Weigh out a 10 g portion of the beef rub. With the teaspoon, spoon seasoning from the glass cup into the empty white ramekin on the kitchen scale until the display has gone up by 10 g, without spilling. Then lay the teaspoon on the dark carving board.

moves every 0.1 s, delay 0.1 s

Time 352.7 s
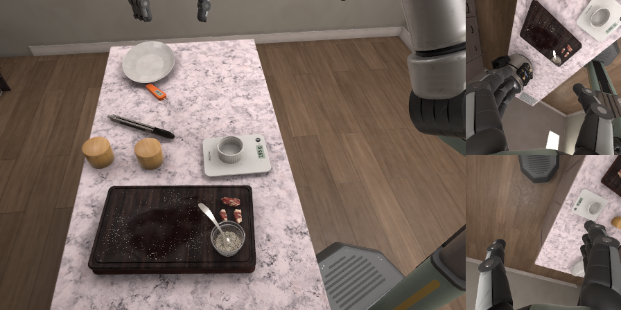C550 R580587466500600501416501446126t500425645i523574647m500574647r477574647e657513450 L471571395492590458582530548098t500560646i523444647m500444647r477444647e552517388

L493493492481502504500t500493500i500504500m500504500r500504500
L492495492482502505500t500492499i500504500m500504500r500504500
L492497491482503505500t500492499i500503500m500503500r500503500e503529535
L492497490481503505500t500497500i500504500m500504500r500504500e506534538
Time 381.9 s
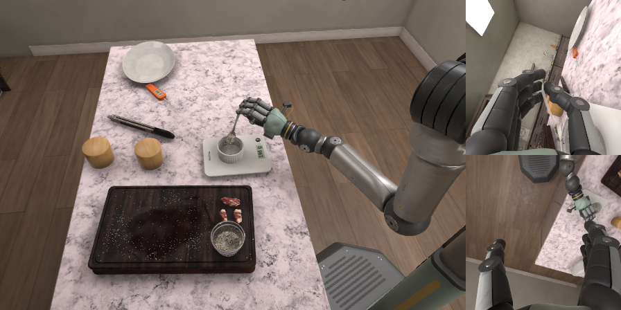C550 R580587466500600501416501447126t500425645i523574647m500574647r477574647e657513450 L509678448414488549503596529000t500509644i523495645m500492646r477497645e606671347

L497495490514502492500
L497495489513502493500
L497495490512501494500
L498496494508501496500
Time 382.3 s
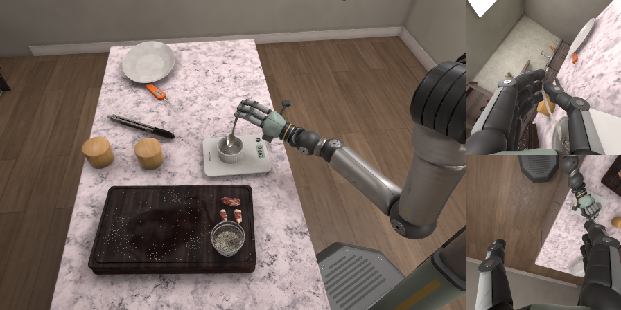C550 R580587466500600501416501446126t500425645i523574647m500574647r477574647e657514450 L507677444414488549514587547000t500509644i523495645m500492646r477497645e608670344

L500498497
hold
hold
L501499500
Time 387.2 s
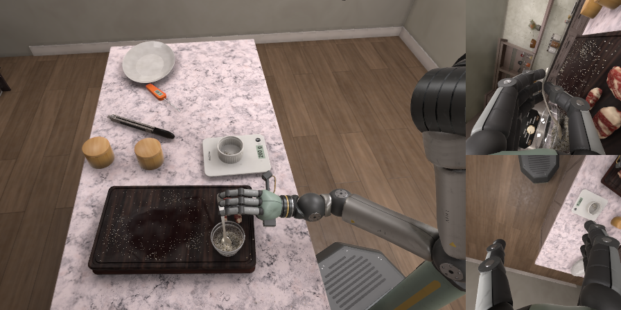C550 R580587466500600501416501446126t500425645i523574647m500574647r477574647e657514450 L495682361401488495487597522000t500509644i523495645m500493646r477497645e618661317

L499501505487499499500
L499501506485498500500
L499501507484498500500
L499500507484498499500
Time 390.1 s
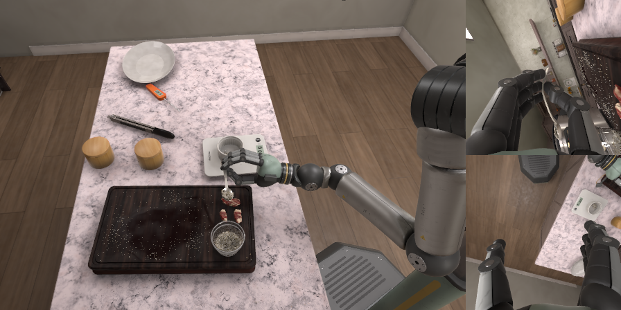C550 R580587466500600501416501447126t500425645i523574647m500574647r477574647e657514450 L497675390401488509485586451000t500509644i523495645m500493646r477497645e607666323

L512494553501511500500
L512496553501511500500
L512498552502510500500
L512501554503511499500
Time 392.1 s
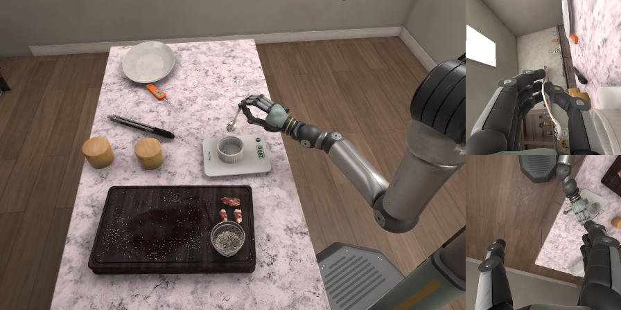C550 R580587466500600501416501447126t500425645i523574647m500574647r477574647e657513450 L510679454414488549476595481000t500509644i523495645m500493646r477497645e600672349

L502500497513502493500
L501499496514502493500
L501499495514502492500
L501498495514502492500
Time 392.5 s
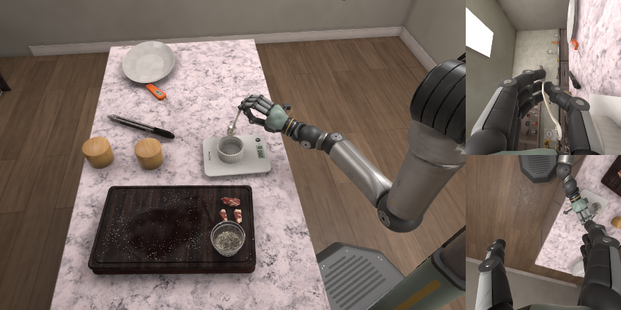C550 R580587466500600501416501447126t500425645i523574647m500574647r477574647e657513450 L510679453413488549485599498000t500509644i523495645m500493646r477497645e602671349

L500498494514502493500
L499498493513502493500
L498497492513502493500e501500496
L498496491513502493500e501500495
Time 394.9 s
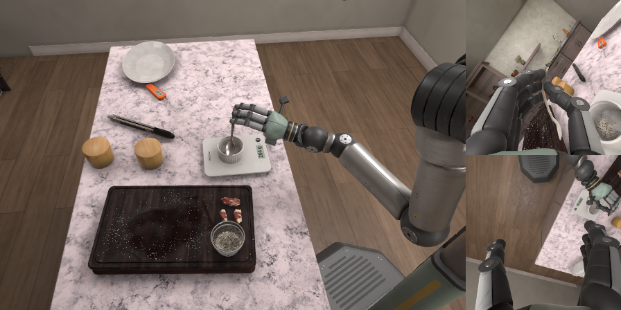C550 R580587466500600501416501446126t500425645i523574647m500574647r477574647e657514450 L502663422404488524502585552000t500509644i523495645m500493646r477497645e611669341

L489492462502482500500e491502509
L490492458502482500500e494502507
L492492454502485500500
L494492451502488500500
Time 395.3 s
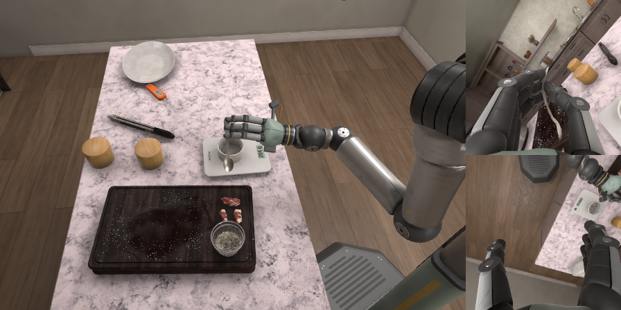C550 R580587466500600501416501446126t500425645i523574647m500574647r477574647e657514450 L497660404401488499489584553000t500509644i523495645m500493646r477497645e609670342

L496493449502490501500
L497494450502492501500
L497494450501493500500
L497495451502493500500
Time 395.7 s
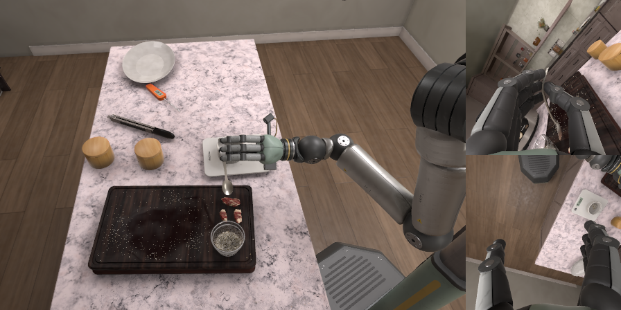C550 R580587466500600501416501447126t500425645i523574647m500574647r477574647e657514450 L495658384402488487483583554000t500509644i523495645m500493646r477497645e612669336

L497499456502494501500
L498503459502494501500e501496484
L499507465502494501500
L499509472503496501500
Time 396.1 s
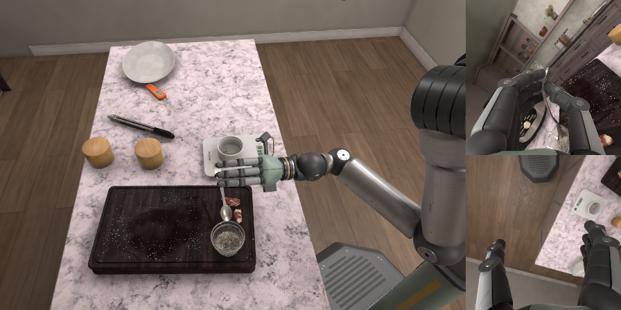C550 R580587466500600501416501446126t500425645i523574647m500574647r477574647e657514450 L493659364403488477477581554000t500509644i523495645m500493646r477497645e614666326

L500506483
L501502494500499500500
L502499499500499500500
hold
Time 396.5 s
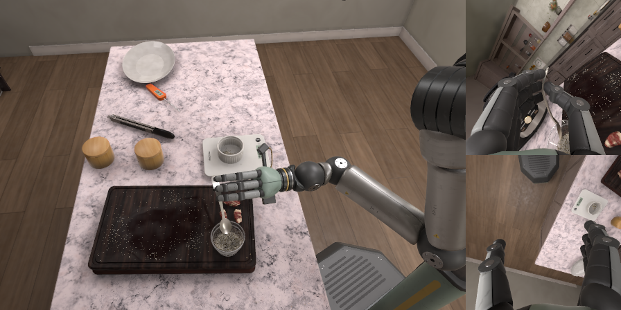C550 R580587466500600501416501447126t500425645i523574647m500574647r477574647e657514450 L493661359404488475475580555000t500509644i523495645m500493646r477497645e615665325

hold
L501499500
L501500500
hold
hold
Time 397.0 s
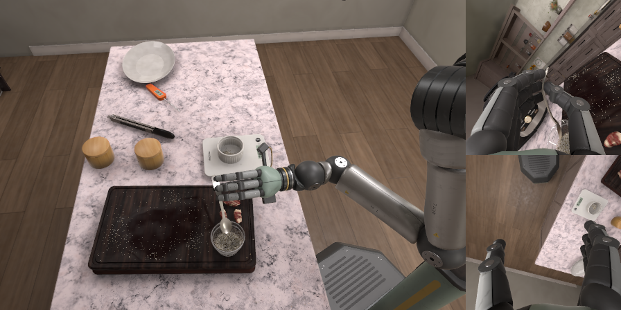C550 R580587466500600501416501446126t500425645i523574647m500574647r477574647e657514450 L493661359404488475475580555000t500509644i523495645m500493646r477497645e615665325

hold
L501510500
L501521500501500500500
L501522500
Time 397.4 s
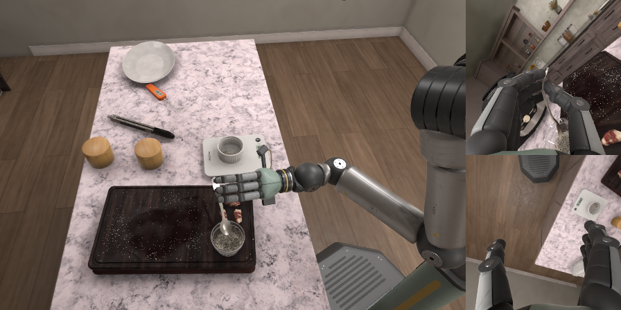C550 R580587466500600501416501447126t500425645i523574647m500574647r477574647e657514450 L493664359404488475475580555000t500509644i523495645m500493646r477497645e615666326

L501519500
L501514499
L501510499499500500500
L501507500498500499500
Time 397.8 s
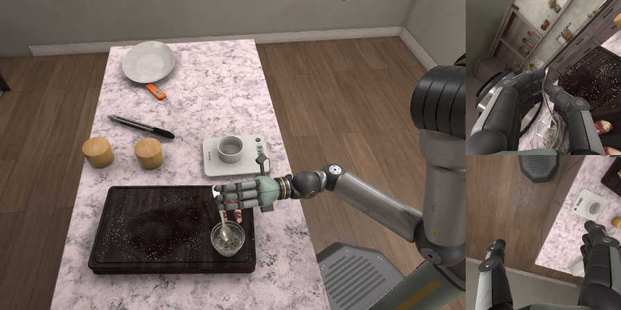C550 R580587466500600501416501447126t500425645i523574647m500574647r477574647e657514450 L493673359404488475475580555000t500509644i523495645m500493646r477497645e615666328

L501505500496500499500
L501505501492499498500
L501506502489498497500
L501507502489498497500
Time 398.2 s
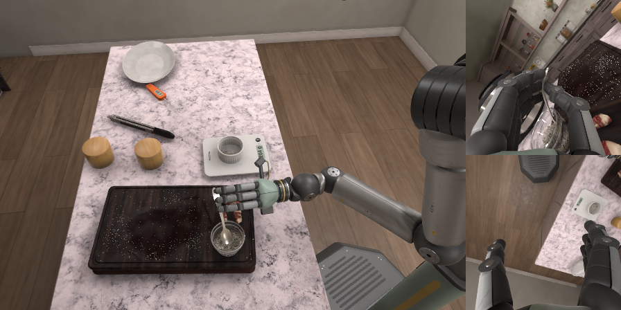C550 R580587466500600501416501446126t500425645i523574647m500574647r477574647e657514450 L493676360404488475477586546000t500509644i523495645m500493646r477497645e614667328

L501507501489499497500
L501507501489499497500
L501508500489499497500
L501508500489499497500
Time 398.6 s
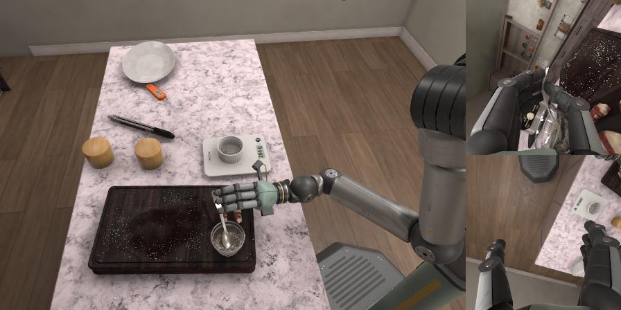C550 R580587466500600501416501446126t500425645i523574647m500574647r477574647e657514450 L492679361404488475480593530000t500509644i523495645m500493646r477497645e612667329

L501508500489498497500
L501505500490498497500
L501503501492499498500
L500501502492499498500e493501499
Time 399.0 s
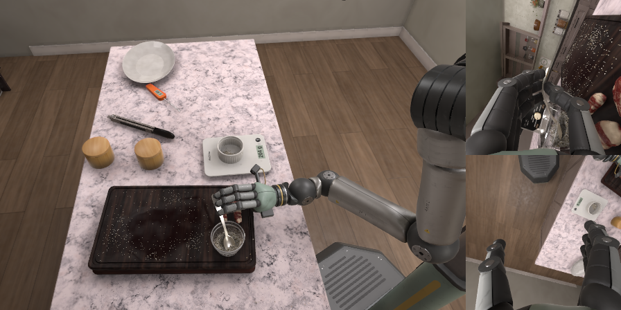C550 R580587466500600501416501446126t500425645i523574647m500574647r477574647e657514450 L492682361404488475484597515000t500509644i523495645m500493646r477497645e611667329

L499500503491499497500
L498500504488499497500
L498501505486498497500
L498500506485498496500
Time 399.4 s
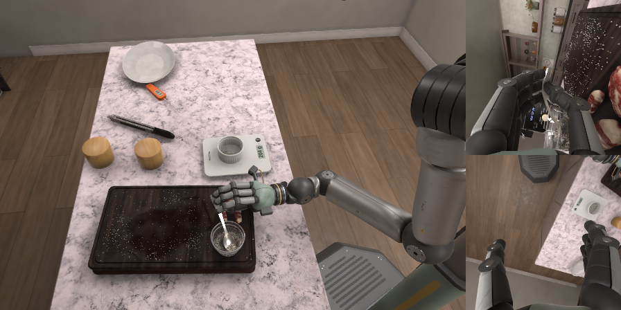C550 R580587466500600501416501446126t500425645i523574647m500574647r477574647e657514450 L491683362404488475487599500000t500509644i523495645m500493646r477497645e609668329

L498500506484498496500
L497499506485498496500
L497498506485498496500
L497498505484498496500e497502507
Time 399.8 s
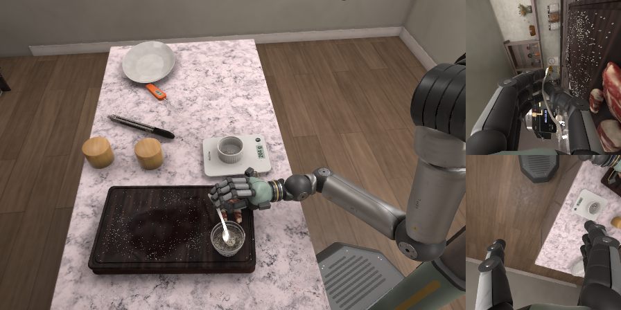C550 R580587466500600501416501446126t500425645i523574647m500574647r477574647e657514450 L489683366404488475494596474000t500509644i523495645m500493646r477497645e605669331

L497499505483498495500e502502509
L498499503483498495500e500501507
L499499501484498496500
L500499500490499497500
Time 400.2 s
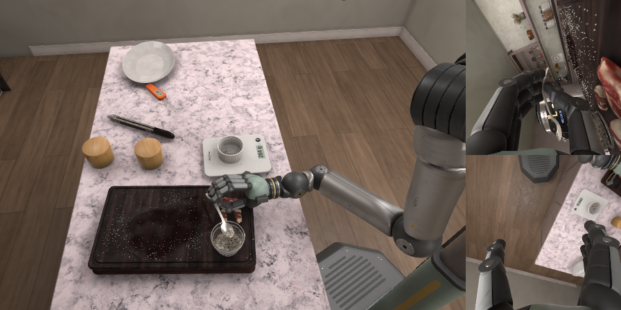C550 R580587466500600501416501447126t500425645i523574647m500574647r477574647e657514450 L488683367404488475501588453000t500509644i523495645m500493646r477497645e605670333

L500499500
hold
hold
hold
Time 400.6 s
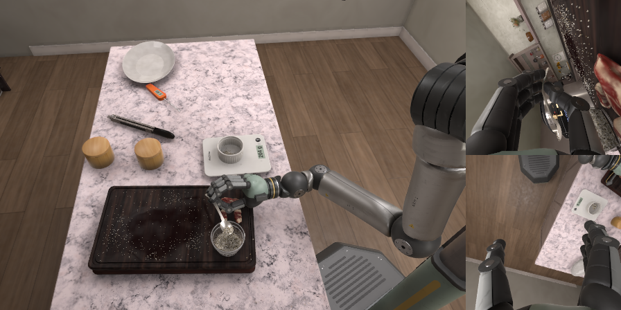C550 R580587466500600501416501446126t500425645i523574647m500574647r477574647e657513450 L488683367404488475503585448000t500509644i523495645m500493646r477497645e604669333

hold
Lt500484492i500510496r500508496
hold
L502497500503500502500
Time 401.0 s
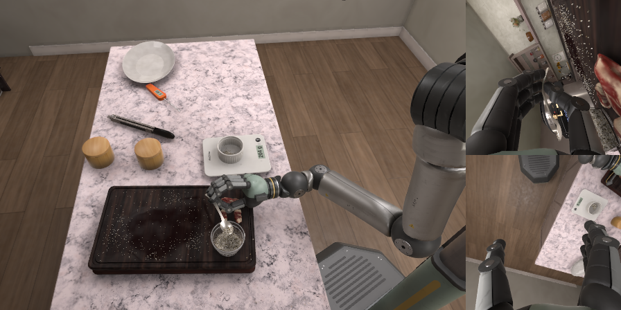C550 R580587466500600501416501447126t500425645i523574647m500574647r477574647e657513450 L488683367404488475503585448000t500509644i523495646m500493646r477497645e604669333

L502495501510501503500
L503493502515502504500
L504492502516502505500
L504492501516502505500
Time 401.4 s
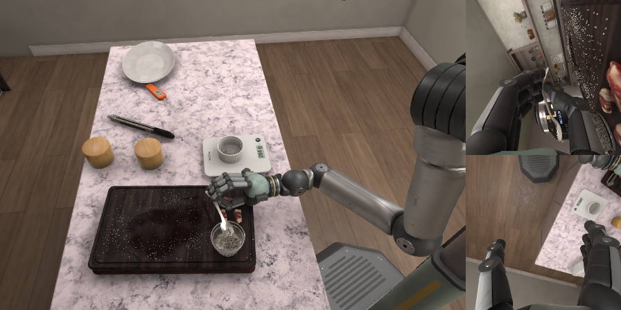C550 R580587466500600501416501446126t500425645i523574647m500574647r477574647e657513450 L488681368404488475497594465000t500509644i523495646m500493646r477497645e606669334

L503492499516502504500
L503492498516502504500
L504492497516502504500
L504492496515502504500
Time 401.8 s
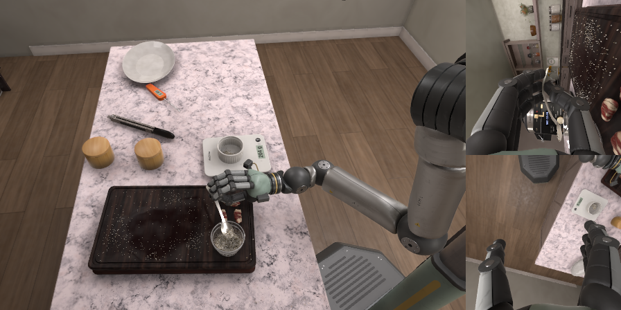C550 R580587466500600501416501446126t500425645i523574647m500574647r477574647e657513450 L489678368404488475491599489000t500509644i523495646m500493646r477497645e609669334

L504492495514502505500
L504492495514502505500
L505493495514502504500
L504494495511501503500
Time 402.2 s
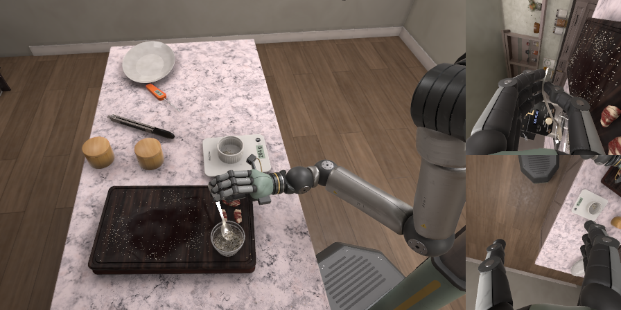C550 R580587466500600501416501446126t500425645i523574647m500574647r477574647e657513450 L490675366404487475485599508000t500509644i523495646m500493646r477497645e611668333

hold
hold
hold
hold
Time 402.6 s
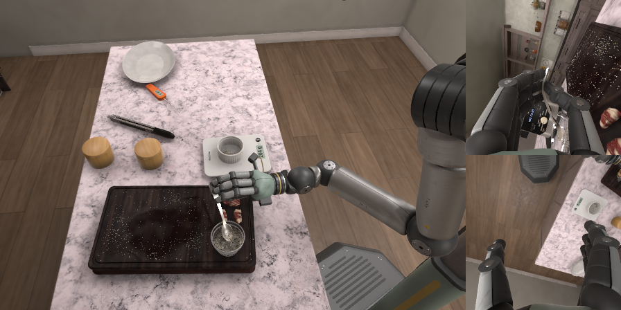C550 R580587466500600501416501447126t500425645i523574647m500574647r477574647e657513450 L491674365404488475483597515000t500509644i523495646m500493646r477497645e613668333

hold
hold
hold
hold
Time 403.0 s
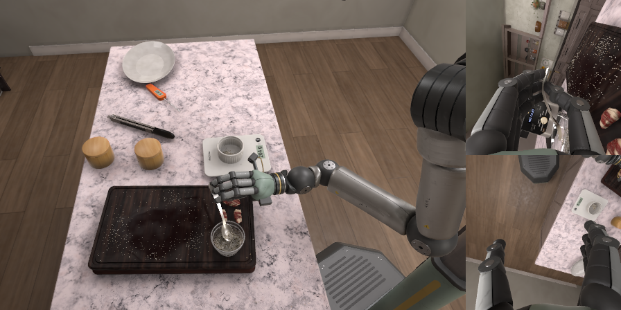C550 R580587466500600501416501446126t500425645i523574647m500574647r477574647e657513450 L491674365404488475483597515000t500509644i523495646m500493646r477497645e612668333

hold
L499502504492499498500
L497505508485498496500
L497506508482498495500e488504503
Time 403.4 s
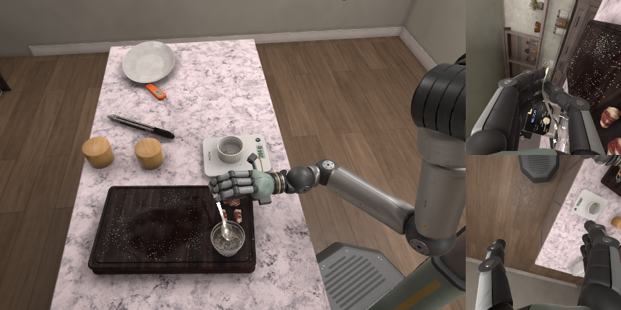C550 R580587466500600501416501446126t500425645i523574647m500574647r477574647e657513450 L490675367404487475486599504000t500509644i523495646m500493646r477497645e611668334

L497506507481498495500
L497506507482498495500
L498505507482498495500
L500504509482500495500
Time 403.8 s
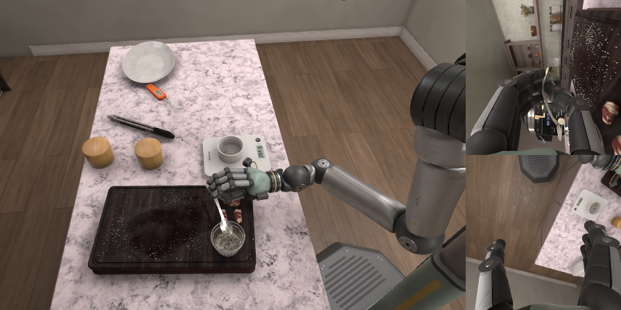C550 R580587466500600501416501446126t500425645i523574647m500574647r477574647e657514450 L488678370404488475494597476000t500509644i523495646m500493646r477497645e607670335

L501504513482501495500
L503502517484502496500
L505500522486504497500
L509498530491507499500
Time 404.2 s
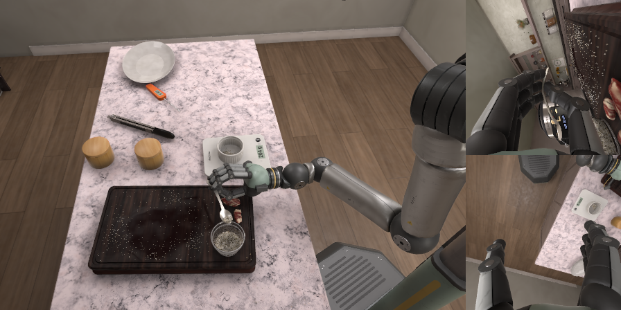C550 R580587466500600501416501446126t500425645i523574647m500574647r477574647e657514450 L488680376403488480498589455000t500509644i523495646m500493646r477497645e605670336

L511496538497510500500
L513495546499512500500
L514495551499513500500
L515496553500513500500
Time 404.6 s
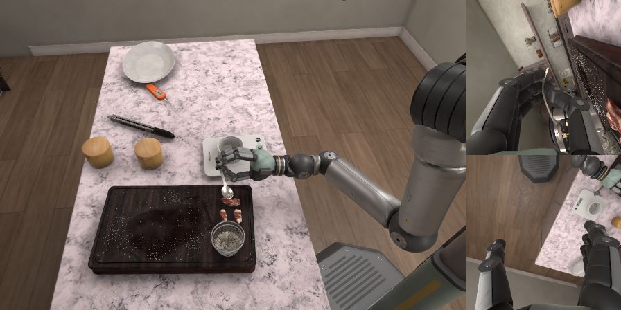C550 R580587466500600501416501447126t500425645i523574647m500574647r477574647e657514450 L494678398401488499490586450000t500509644i523495646m500493646r477497645e604670338

L515497552500513500500
L516498552500514500500i500510495r500507497
L516499552501515500500
L516500551502515500500e488502508
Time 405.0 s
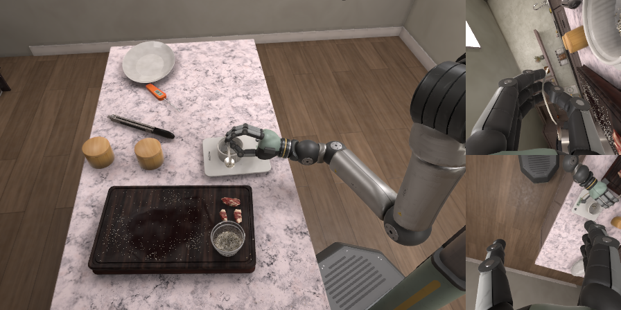C550 R580587466500600501416501446126t500425645i523574647m500574647r477574647e657514450 L500678421403488519480587454000t500509644i523495646m500493646r477497646e602671342

L516500550503515499500
L515500549504515499500
L514500545505514498500
L512500536506512497500
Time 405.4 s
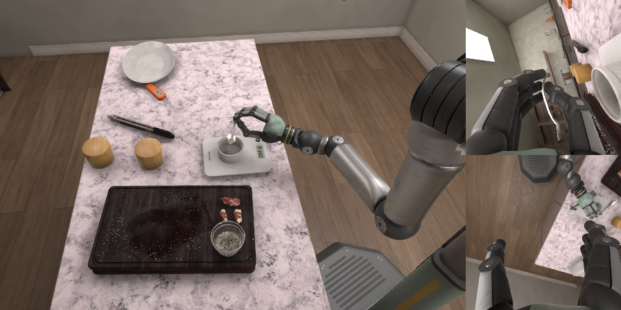C550 R580587466500600501416501446126t500425645i523574647m500574647r477574647e657513450 L507679443408488538473589464000t500509644i523495645m500493646r477497646e598672346

L510499528507510497500
L509499521508508497500
L507499515508507496500
L504499507505504497500
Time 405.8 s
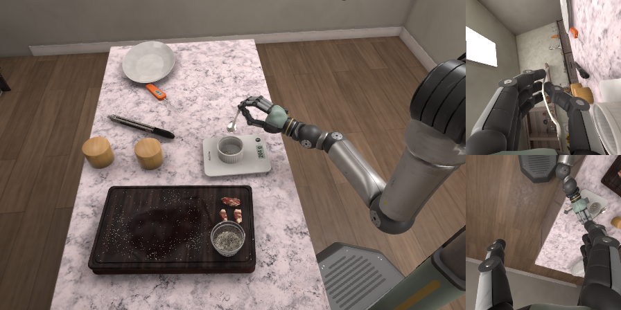C550 R580587466500600501416501446126t500425645i523574647m500574647r477574647e657513450 L510679453413488548475594478000t500509644i523495645m500493646r477497646e597672349

hold
hold
hold
L501499500
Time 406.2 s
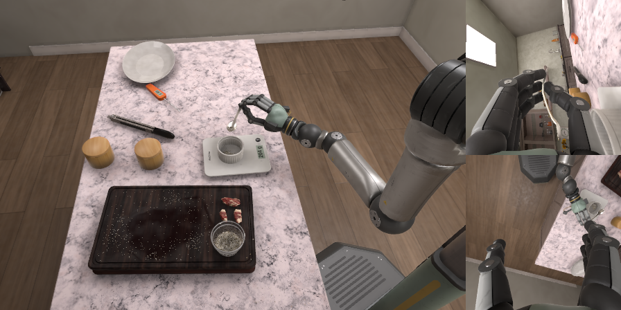C550 R580587466500600501416501447126t500425645i523574647m500574647r477574647e657513450 L510679454414488549475595480000t500509644i523495645m500493646r477497646e597672349

hold
L501499499501500500500
L501500498506501497500
L502501498511502494500
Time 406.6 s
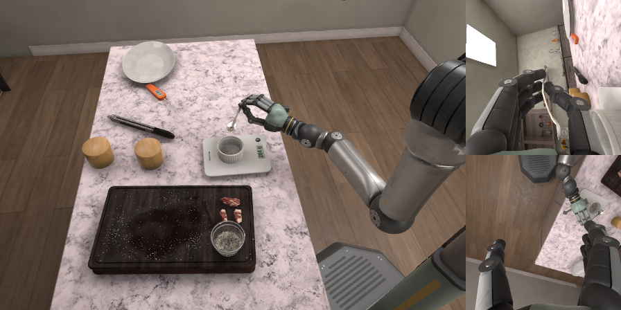C550 R580587466500600501416501447126t500425645i523574647m500574647r477574647e657513450 L510679454414488549476595481000t500509644i523495645m500493646r477497646e597672349

L502500497513502493500
L501499496514502492500
L501499495514502492500
L501498495513502493500
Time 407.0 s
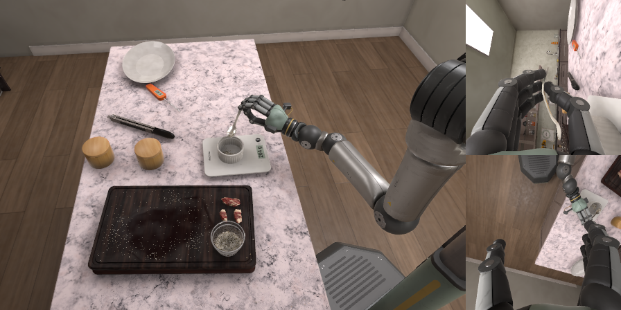C550 R580587466500600501416501446126t500425645i523574647m500574647r477574647e657513450 L511679452414488549488599504000t500509644i523495645m500493646r477497646e600672348

L500498494513502493500
L499498493514502493500
L499497492514502493500
L498496491513502493500
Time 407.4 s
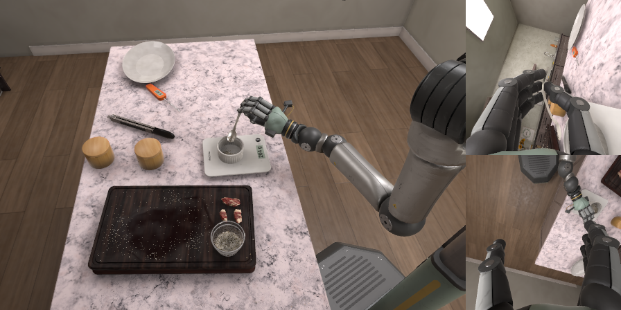C550 R580587466500600501416501446126t500425645i523574647m500574647r477574647e657513450 L510679450414487549500597524000t500509644i523495645m500493646r477497646e603671346

L497495490513501492500
L498495490513502492500
L497495490514502493500
L497495490513502494500
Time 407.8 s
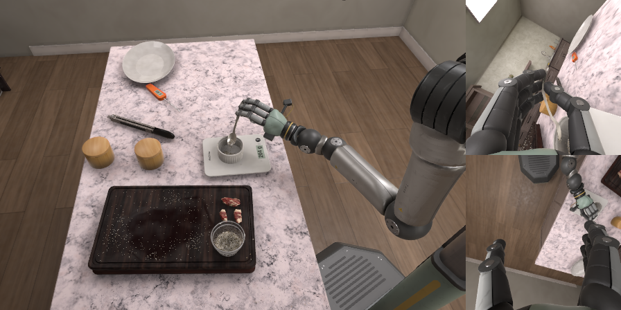C550 R580587466500600501416501446126t500425645i523574647m500574647r477574647e657513450 L509677446414488549511591541000t500509644i523495645m500493646r477497646e605671344

L498496493508501496500
hold
hold
hold
